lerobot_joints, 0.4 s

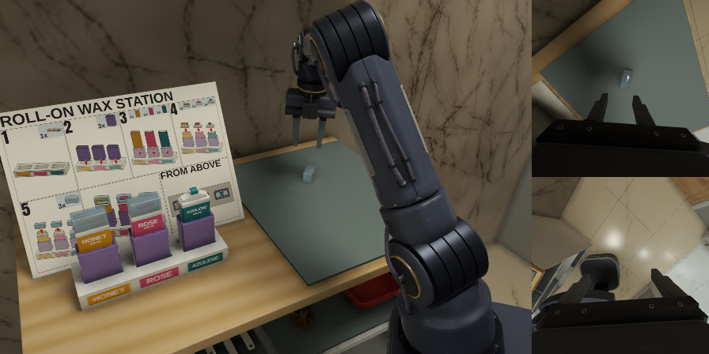R joints -6 10 -4 78 -19 92 2, 434 -296 256, 0 0 -100, 0 -100 0, 110. L joints 41 19 18 82 -25 74 -9, 427 472 117, -1 0 -100, 15 -99 0, 44. Torso joints 462. Base. Camera -472 318 595, 81 23 -54, 29 -96 3
{"right_j1.pos": -6.4, "right_j2.pos": 10.5, "right_j3.pos": -3.6, "right_j4.pos": 78.2, "right_j5.pos": -19.4, "right_j6.pos": 92.2, "right_j7.pos": 2.3, "right_grip.pos": 100, "left_j1.pos": 40.8, "left_j2.pos": 18.7, "left_j3.pos": 18.3, "left_j4.pos": 81.6, "left_j5.pos": -25.4, "left_j6.pos": 73.8, "left_j7.pos": -9.4, "left_grip.pos": 40, "t1.pos": 462.4, "forward.pos": 0.0, "left.pos": 0.0, "turn_left.pos": 0.0}

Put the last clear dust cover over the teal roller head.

{"right_j1.pos": -6.4, "right_j2.pos": 10.4, "right_j3.pos": -3.6, "right_j4.pos": 78.3, "right_j5.pos": -19.4, "right_j6.pos": 92.2, "right_j7.pos": 2.3, "right_grip.pos": 100, "left_j1.pos": 40.4, "left_j2.pos": 24.0, "left_j3.pos": 18.3, "left_j4.pos": 84.5, "left_j5.pos": -28.3, "left_j6.pos": 66.5, "left_j7.pos": -14.2, "left_grip.pos": 40, "t1.pos": 462.4, "forward.pos": 0.0, "left.pos": 0.1, "turn_left.pos": 0.0}
